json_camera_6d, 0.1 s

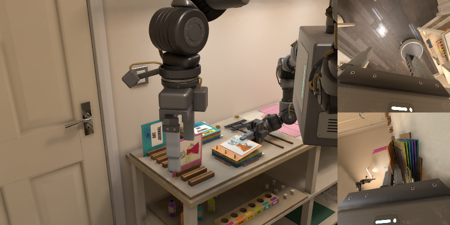R 341 125 1528, -80 36 -48, 15 89 43, 4. L 25 64 604, 4 93 35, 25 -35 90, 110. Base. Camera 1521, -4 -93 -35
{"right": {"position": [0.341, 0.125, 1.528], "rotation": [-0.580, -0.270, 0.769, 0.149, 0.892, 0.426], "gripper": 0.004}, "left": {"position": [0.025, 0.064, 0.604], "rotation": [-0.966, -0.052, 0.253, 0.254, -0.352, 0.901], "gripper": 0.110}, "base": [0.000, 0.000, 0.000]}

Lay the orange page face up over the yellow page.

{"right": {"position": [0.341, 0.125, 1.528], "rotation": [-0.582, -0.265, 0.769, 0.155, 0.892, 0.424], "gripper": 0.000}, "left": {"position": [0.024, 0.064, 0.604], "rotation": [-0.966, -0.052, 0.253, 0.255, -0.352, 0.901], "gripper": 0.110}, "base": [0.000, 0.000, 0.000]}
